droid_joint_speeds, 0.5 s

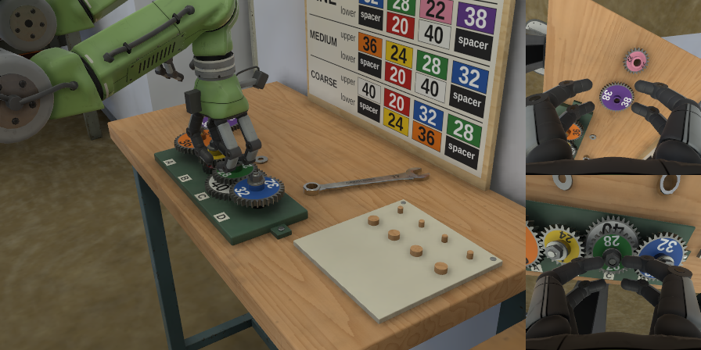R joints -15 -32 61 76 132 132 -133, 398 -115 62, 0 0 -100, 16 -99 0, 22, tips 18 -19 130, 18 19 130, -18 18 131, -18 -18 130. L joints 6 -11 51 73 120 147 -44, 479 240 106, 0 0 -100, 93 36 0, 55, tips 18 35 135, 18 -36 135, -18 -35 135, -18 35 135. Torso joints 809. Base. Camera 92 -864 466, 39 79 -47, 88 -47 -7

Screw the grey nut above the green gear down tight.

[0.00, 0.01, -0.02, 0.03, 0.00, 0.00, 0.11, 0.91, 0.000, 0.010, 0.000, 0.000, -0.011, 0.000, 0.000, -0.010, 0.000, 0.000, 0.008, 0.000, 0.00, 0.00, 0.00, 0.00, 0.00, 0.00, 0.00, 0.56, 0.000, 0.000, 0.000, 0.000, 0.000, 0.000, 0.000, 0.000, 0.000, 0.000, 0.000, 0.000, 0.000, 0.000, 0.000, 0.000]
